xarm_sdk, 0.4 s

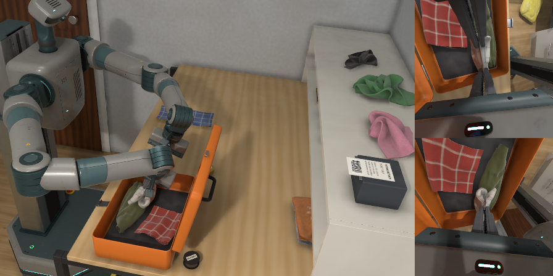R 543 -334 123, -30 45 -84, -94 1 34, 4. L 543 -248 121, -34 -1 -94, -94 0 34, 4. Base. Camera 871 -1343 1068, -11 81 -57, 98 18 6
right.set_servo_cartesian([542.9, -333.8, 122.7, 158.0, 25.1, -100.2])
right.set_gripper_position(29)
left.set_servo_cartesian([543.4, -248.4, 121.5, 160.1, -0.7, -89.8])
left.set_gripper_position(28)
base.move(0.0, 0.0, 0.0)

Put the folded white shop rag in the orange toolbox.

right.set_servo_cartesian([562.9, -335.0, 111.2, 162.5, 25.7, -98.3])
right.set_gripper_position(44)
left.set_servo_cartesian([563.6, -248.9, 109.5, 164.1, -0.6, -89.9])
left.set_gripper_position(0)
